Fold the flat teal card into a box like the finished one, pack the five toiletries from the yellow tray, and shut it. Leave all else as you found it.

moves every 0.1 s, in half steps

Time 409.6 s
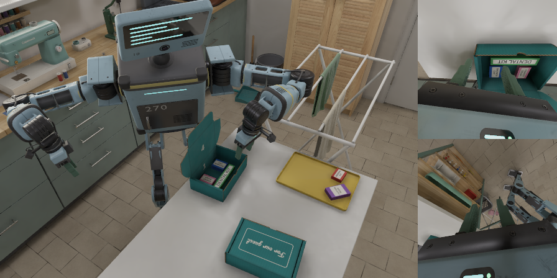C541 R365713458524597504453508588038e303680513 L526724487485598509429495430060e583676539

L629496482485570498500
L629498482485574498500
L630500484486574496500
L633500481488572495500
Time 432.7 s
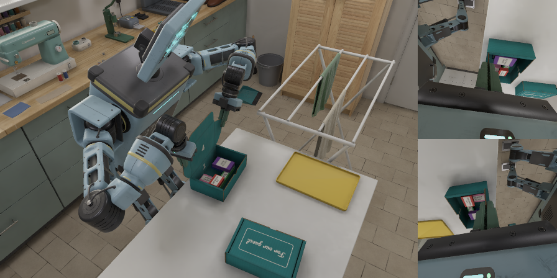C541 R467706457510597524409500541002e414683390 L501713519473588462581500442002e534673614

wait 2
R500500500
hold
R500500500500496500500 L500500500500504500500
R507500499500480500500 L506500495500520500500
R516500497500462500500 L513498488500538500500
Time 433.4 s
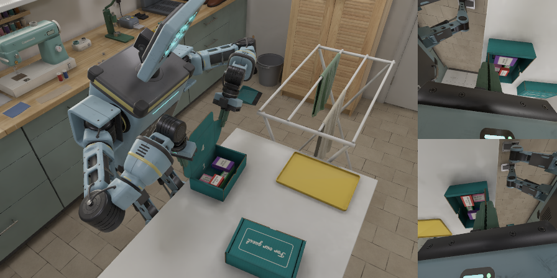C541 R467706457509597524406500535002e415683390 L501713519471588464578500437002e535673613

R522500494500450500500 L517498483500552500500
R524500494500442500500e532494509 L517500480500560500500
R527500497501436501500e539484511 L514502477501564501500
R527500500501432501500e544488514 L513500475501566501500
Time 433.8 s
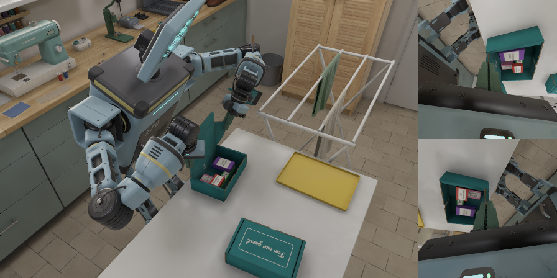C541 R472706456498596526400499494002e422682392 L505713515457588479545501411002e539676601

R527500506501432501500e543478515 L510500472501568501500
R525502507503432500500e543464518 L507502472500570503500
R525502510504430502500e544460520 L502502472500570503500
R522502513504430502500e544456522 L499504472500568503500
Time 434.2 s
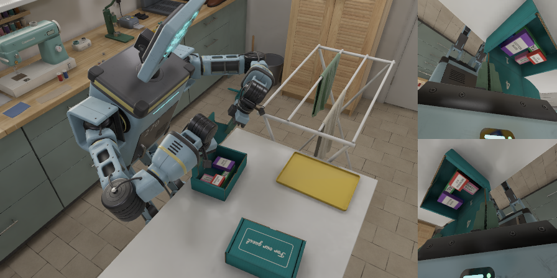C541 R478707457483596523416499445002e431676396 L507714509450587504495501400002e542677582

R520500514505432503500e544458525 L496502471500568506500
R520504514507436505500e542462527 L496504474501564507500e492490413
R518506508511454509500e534470523 L500506479504546510500e491480436
R517506501512474513500e524478518 L506506486505526514500e493478456
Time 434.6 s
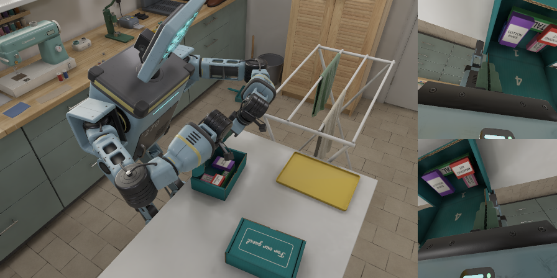C541 R482707459470594518448500415002e440668401 L506714503451583526453500412002e540676565

R517512495513488518500e522488515 L510512491509512519500e493488468
R519514491514494522500e523496517 L513514491511506522500e493496468
R522516489515498526500e527508519 L515516492516502524500e492500467
R521520487515502529500e526512520 L515520492517498525500e492506467
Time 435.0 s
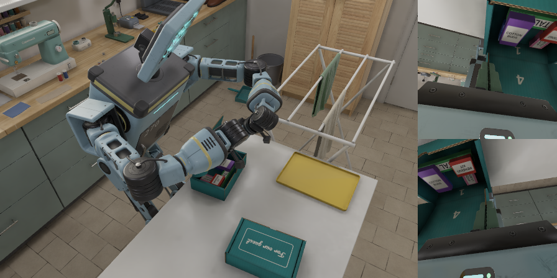C541 R486710458455586525453501412002e445667405 L509717501440571536448499415002e539674558

R518520487514506528500e526508520 L514520495518496524500e491506468
R515518490511506525500e523502520 L513518497516494521500e492504473
R510516491509506522500e522502518 L510516499515494516500e493506474
R509512492507506517500e517506517 L509512498513496512500e493510480
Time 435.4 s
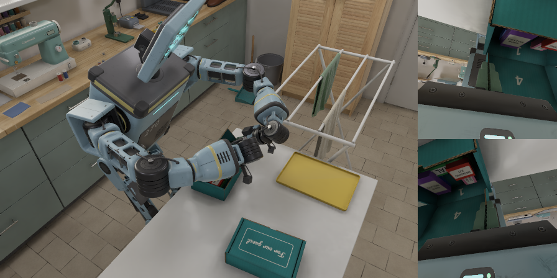C541 R489714456442574533449499414002e450668409 L511721500428557540452500412002e537676552

R506508495 L504508499508498506500e495508488
R501504499503500503500
R500500500
hold
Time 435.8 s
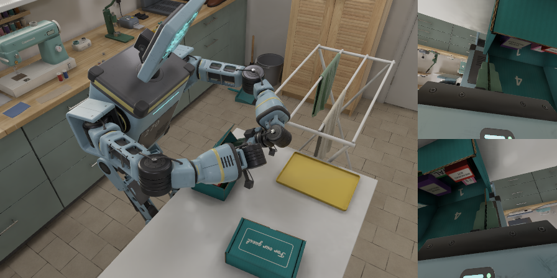C541 R490715455438570536448498415002e452669410 L512722500424551540454502411002e536677551

R500500500501500501514
hold
hold
hold
R501498499
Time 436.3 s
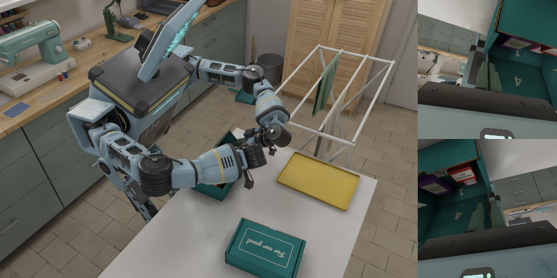C541 R490715455438569536448498415016e452669410 L512722500425552541453502412002e536677551

R510490494e504482507
R519478488e512468516
R528466483500500497500e514456522
R530454473502496493506e510456520
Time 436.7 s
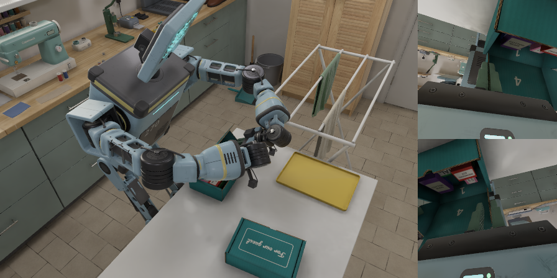C541 R494711452438569537448499415016e454663413 L512722500425552541453502412002e536677551

R527434455508484479500e495442510
R518418442514470464511e474422501
R507420462516460454500e459426490
R498430494514454450508
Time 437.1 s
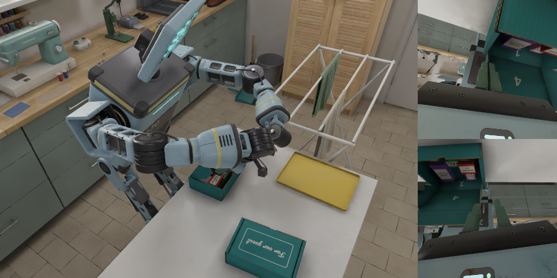C541 R498695443449580532467516407029e449649414 L512722500425552541453502412002e536677551

R491440514512446447500
R489448521510438445507
R490464528506436447500
R491478535502434448508
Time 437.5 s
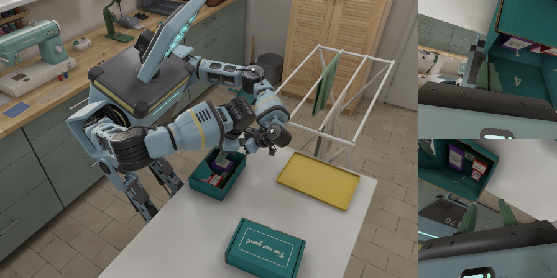C541 R496684447473594520519525405044e439642409 L512722500425552541453502412002e537677551

R492488545496432450500e467482487
R494492556493432453504e478480496
R496494568488436457500
R496504573487442464500
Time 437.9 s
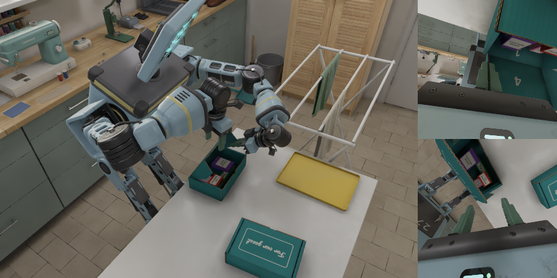C541 R494682459501600507568504427056e434638407 L512722500425552541453502412002e536677551

R493532586485450471500
R495560590486458475500
R501556561491472484500
R510538523496488493500
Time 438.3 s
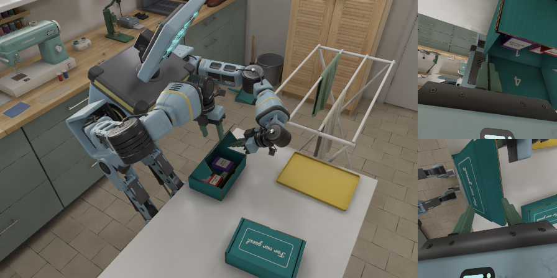C541 R494691476519598499586483452056e440638412 L512722501425552541453503412002e536677551

R518530500
R523532493e511514501
R522536491
R519540494504500504500
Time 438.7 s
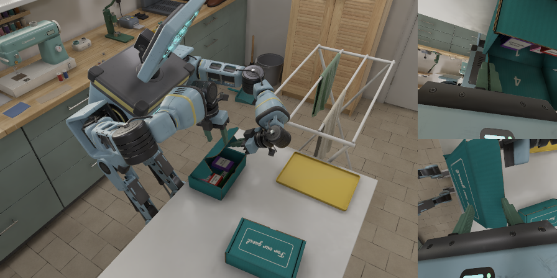C541 R498696474521598498586481454056e442640412 L512722501425551542452502412002e536677551

R512542495
R506540498505500506496
R501534499504500507500
R497532500504500507500
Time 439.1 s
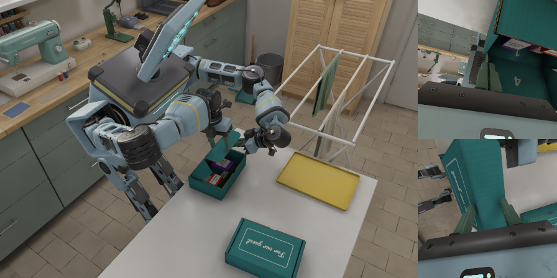C541 R500703474518598500587484454053e444644412 L512722501425551542453503412002e536678550

R494532500504502507500
R494532500505502509495
R497530497504502507500
R500532497504502507500
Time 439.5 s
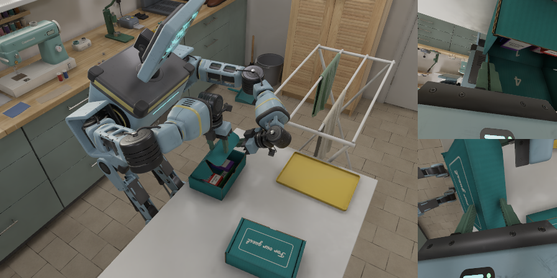C541 R498706475513599503588490453050e445647411 L512722501424551542453503412002e536678550

R502530496504502507500
R503526495504502507496 L500496497499500499512
R503520495504502507506
R502518496504502507500 L503498497497500497500
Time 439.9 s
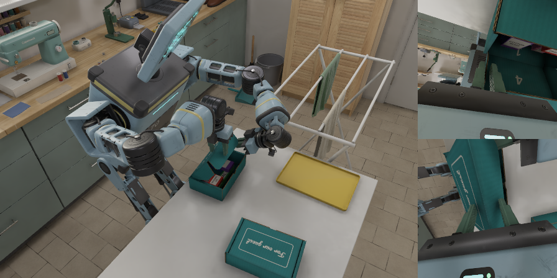C541 R498709475508599506588495453046e446649411 L512722500424550542453502412012e536678550

L512502492
R497510497502502506500 L523506487
L534508484e488494465
R500508497500502503490 L543506486499500496500e484472461
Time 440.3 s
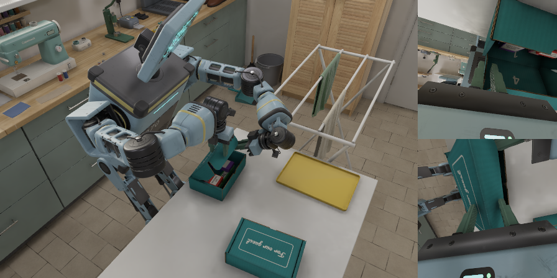C541 R498710475506600508588498453045e447650411 L517723498425551541453502412014e535678546

L557494501492500485503e494454490
R500504497500502500508 L562488522487500477509
L540492524491500484500
L514496509
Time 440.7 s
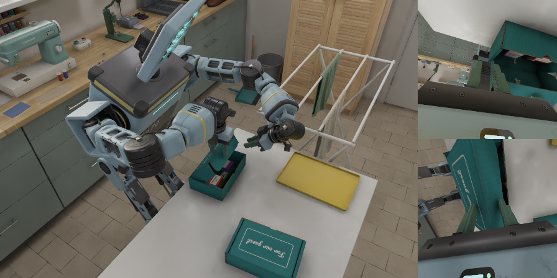C541 R498710475506600507588498453045e447650411 L527721501431562537454502411023e535669548

hold
R499502496500500503500
hold
hold
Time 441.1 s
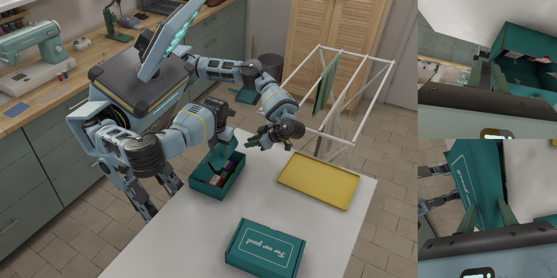C541 R498710475505600507589499453045e447650411 L527721500431562538453502412023e535669548

R500502500500500500500 L523492550494500487507
R499504499500502500500 L544484600487500474500
R497506500 L547480611485500474500
R499506499500502503500 L526490565491500484500
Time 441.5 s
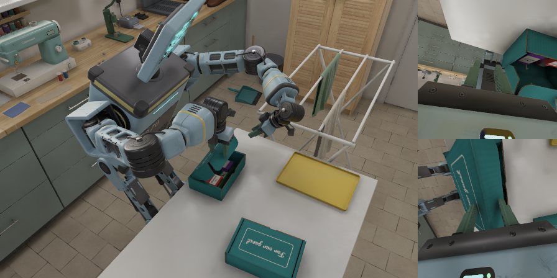C541 R498710475506600507588498453045e447650411 L534719516441574532453502412030e540661568

hold
hold
hold
R499504499
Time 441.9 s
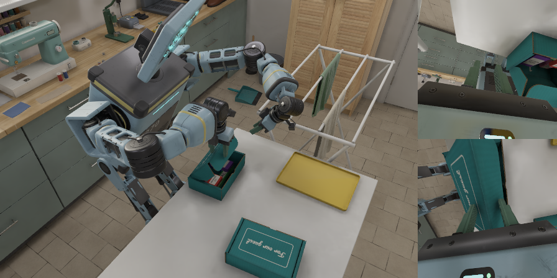C541 R498711475505600507588499453045e447651411 L535718518443576532453502412030e540660571

hold
hold
R500508497505502509495
R503512497509504519490
R507516496513506526500
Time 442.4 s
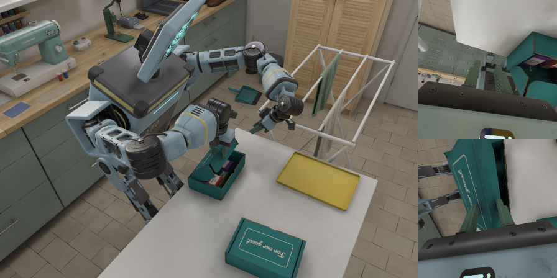C541 R498712475499599510588505453036e448653411 L535718518443576532453502412030e540661571

R510518496515504529497
R510524494518502532500
R515528492521502535500
R515534490519502537500
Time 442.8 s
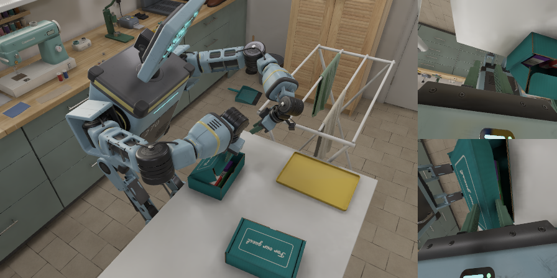C541 R501716474477595523583531454034e453661413 L535718518443576532453502412030e540661571

R513536491519502537500
R510534494517502531500
R509528495514500525500
R504522496512500519500
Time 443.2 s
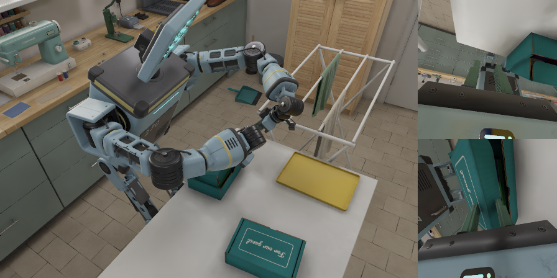C541 R504722472457584534574554459034e459671418 L535718518443576532453502412030e540661571

R503518497509502516500
hold
R499504499501502504500
R499502499501500501500
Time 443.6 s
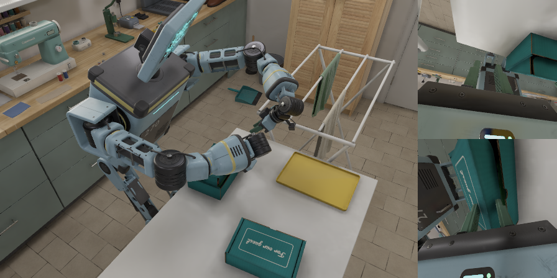C541 R504725472452579537569561461034e460674419 L535718518443575532453502412030e540661571

hold
hold
R501504499498502494500
R501504499495502488500
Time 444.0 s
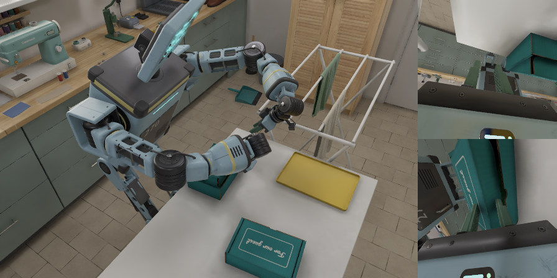C541 R504725472453580537570560461035e460674419 L535718518443575532453502412030e540661571

R501504499493502483500
R504504499490502480504e487478485
R506504498485502471500
R506504495479500465505
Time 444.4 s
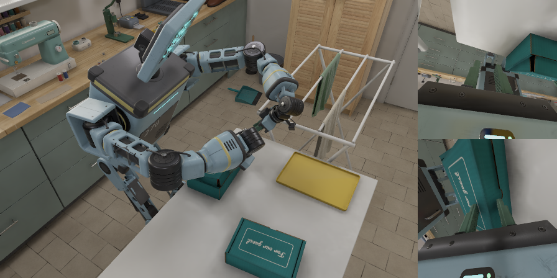C541 R505725472467589531578544456039e457669415 L535718518443575532453502412030e540661571

R507502496481500463500
R509502495483500469511
R512506492489500478500
R515510492492500485505
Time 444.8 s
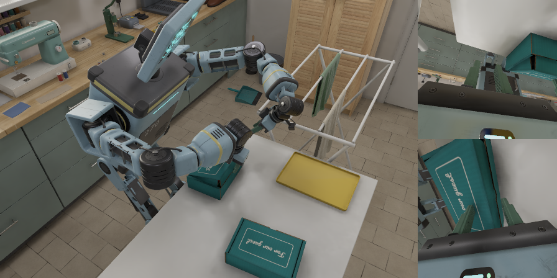C541 R507726471488597519585520452055e453664412 L535718518443575532453502411030e540661571

R513518491496500493500
R510520494497500497500
R507524496
R506526498e503504503
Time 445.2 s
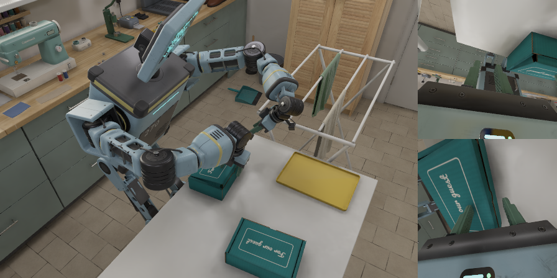C541 R509729469491598517586516451061e454666412 L535718518443575532453502412030e540661571

R503526497e500504500
R501522499e503510500
R500520500e501512499
R500512500
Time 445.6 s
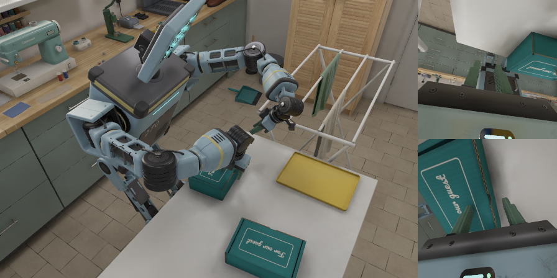C541 R509733469491598517586516451061e454667413 L535719518443575532453502412030e540661571

R500512500
hold
hold
hold
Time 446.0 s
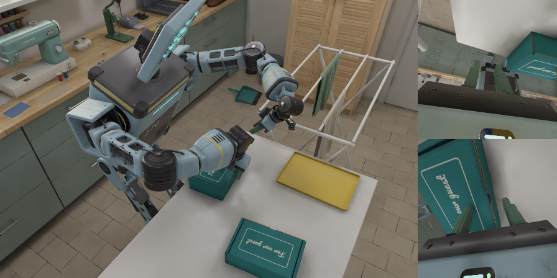C541 R509733469491598517586517451061e454667413 L535718518443576532453502412030e540661571

R500492500 L499496508497500497505
R500472500 L497490518495500491512
R500452500 L496484525494500487500
R497446500 L491482529492500485509e493468549
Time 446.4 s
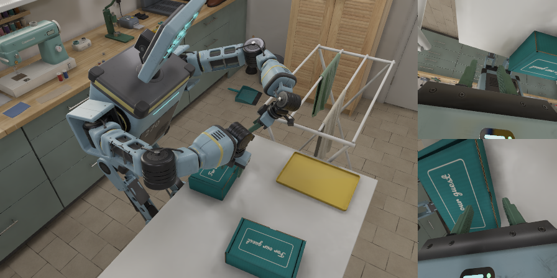C541 R509728469491598517586516451060e454664413 L535717522447580529453502411042e540658577

R488452489 L489482533491500484500
R473458479500500500506 L491480535490500482509
R449462460500500500500 L489480536490500482500
R427462442500500500506 L489478536491500481509
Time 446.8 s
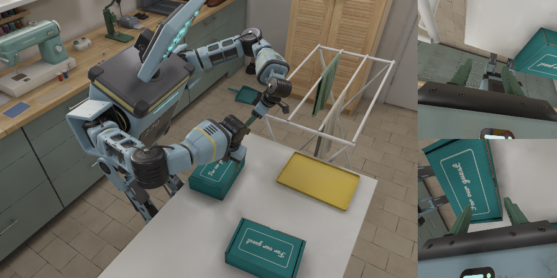C541 R505720466491598517586516451066e447659408 L533713528456587524454501411060e537652590

R409466428 L489478536491500481500
R401466422500500500505e389486438 L491480535491500484507e489492533
R401470422e383490446 L491482532492500485500e483490553
R405474426501500501503e384496456 L492484531492500485504
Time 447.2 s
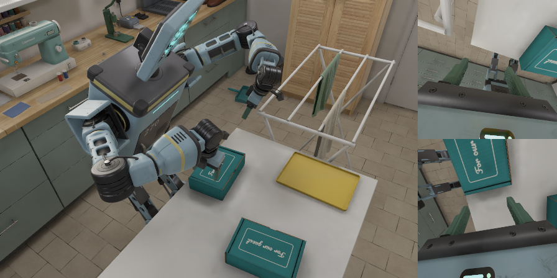C541 R485712451493598517586515451077e424656395 L531708536468593518454501411076e534649602

R419482438e403508469 L491488526494500490500
R439480452 L495488518495500491500
R466490474 L498494510
R489498491
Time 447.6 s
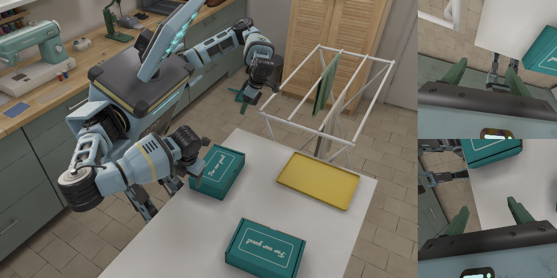C541 R470708439492598518586515451080e407658390 L529706540476596513454501411080e531649609

L501500501500500500500
R501500499499500501500
L500500500
hold
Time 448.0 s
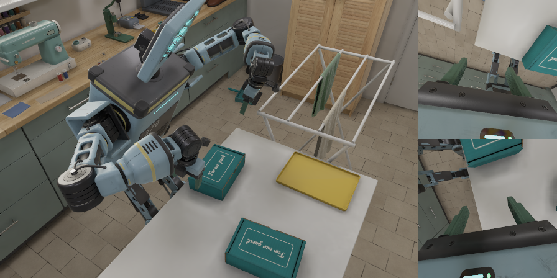C541 R469708438492598517586516451080e407658390 L529706541476596513454501411080e531649609

hold
hold
hold
hold
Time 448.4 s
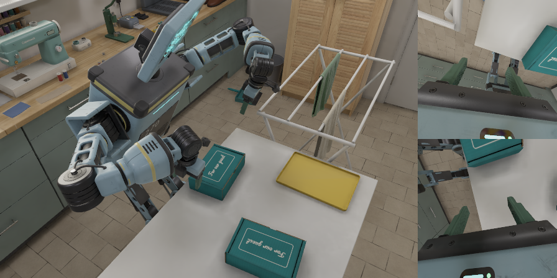C541 R469708438491598517586516451080e407658390 L529706541476596513454501411080e531649609

hold
hold
hold
hold
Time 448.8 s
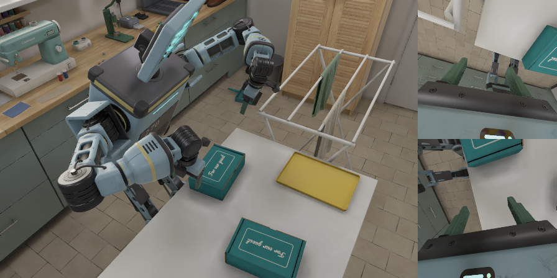C541 R469708438491598517586516451080e407658390 L529706541476596513454501411080e531649609

done
